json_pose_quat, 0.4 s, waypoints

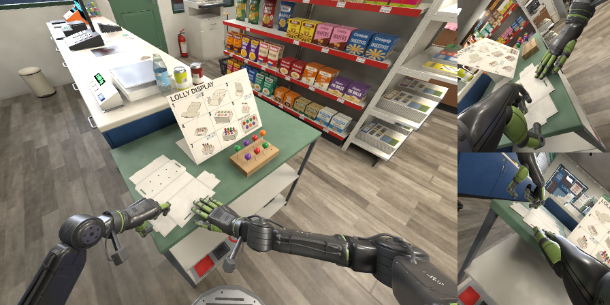R 353 59 740, 17 23 -96, 57 77 29, 30, tips 55 104 75, 26 143 97, 4 154 101, -18 145 97, -39 122 87. L 342 237 797, 12 -9 -99, -79 60 -15, 28, tips 16 -17 107, 16 -77 108, 6 -43 75, -10 -40 66, -22 -39 60. Base. Camera 100 2 1382, 70 2 -72, 2 -100 0
{"right": {"position": [0.353, 0.059, 0.740], "rotation": [0.044, 0.309, 0.940, 0.139], "gripper": 0.030, "thumb": [0.055, 0.104, 0.075], "index": [0.026, 0.143, 0.097], "middle": [0.004, 0.154, 0.101], "ring": [-0.018, 0.145, 0.097], "little": [-0.039, 0.122, 0.087]}, "left": {"position": [0.342, 0.237, 0.797], "rotation": [0.033, -0.444, 0.893, -0.068], "gripper": 0.028, "thumb": [0.016, -0.017, 0.107], "index": [0.016, -0.077, 0.108], "middle": [0.006, -0.043, 0.075], "ring": [-0.010, -0.040, 0.066], "little": [-0.022, -0.039, 0.060]}, "base": [0.000, 0.000, 0.000]}

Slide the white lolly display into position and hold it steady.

{"right": {"position": [0.351, 0.057, 0.721], "rotation": [0.035, 0.315, 0.941, 0.121], "gripper": 0.017, "index": [0.028, 0.143, 0.096], "middle": [0.005, 0.150, 0.106], "ring": [-0.018, 0.143, 0.099], "little": [-0.040, 0.123, 0.084]}, "left": {"little": [-0.021, -0.039, 0.060]}}
